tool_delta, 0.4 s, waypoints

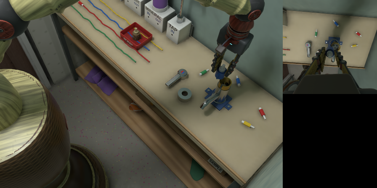R 283 790 602, 0 100 0, 75 0 -66, 33. Camera 973, 0 85 53, 100 0 0

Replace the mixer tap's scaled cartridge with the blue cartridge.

R503528501499501514467
